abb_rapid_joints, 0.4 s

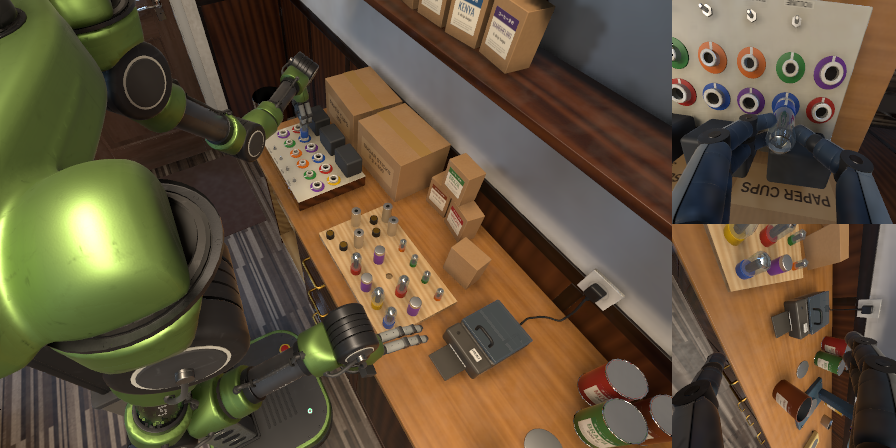R joints 6 -29 141 0 -109 0, 361 -249 206, 68 -7 -73, 73 -8 68, 126, tips 0 -75 146, 12 74 147, -12 74 147. L joints 38 30 67 -30 -75 -124, 523 629 148, 1 -6 -100, -4 100 -6, 19, tips 0 18 144, 12 -17 145, -12 -19 146. Torso joints 782. Base. Camera 160 -416 996, 25 53 -81, 90 -44 -2
T_ROB_R: MoveAbsJ [5.5,-29.2,140.8,0.0,-108.7,0.4], vmax, fine, tool0;
T_ROB_R: g_MoveTo 126.1;
T_ROB_R: Set_thumb [0.0,-74.9,145.6];
T_ROB_R: Set_index [11.5,73.7,146.7];
T_ROB_R: Set_middle [-11.5,73.7,146.7];
T_ROB_L: MoveAbsJ [38.4,30.2,67.1,-29.6,-75.2,-124.1], vmax, fine, tool0;
T_ROB_L: g_MoveTo 18.6;
T_ROB_L: Set_thumb [0.0,17.7,144.0];
T_ROB_L: Set_index [11.5,-16.6,145.1];
T_ROB_L: Set_middle [-11.5,-19.4,145.8];
Set_torso [781.7];
Set_base [0.0,0.0,0.0];

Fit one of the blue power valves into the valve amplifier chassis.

T_ROB_R: MoveAbsJ [5.1,-29.0,140.8,0.0,-109.1,0.8], vmax, fine, tool0;
T_ROB_R: Set_index [11.5,73.6,146.8];
T_ROB_R: Set_middle [-11.5,73.6,146.8];
T_ROB_L: MoveAbsJ [38.4,30.1,64.9,-29.9,-73.6,-123.1], vmax, fine, tool0;
T_ROB_L: g_MoveTo 4.1;
T_ROB_L: Set_thumb [0.0,-10.3,128.9];
T_ROB_L: Set_index [11.5,5.3,136.2];
T_ROB_L: Set_middle [-11.5,4.9,135.4];
Set_torso [780.7];
Set_base [0.1,0.1,0.0];
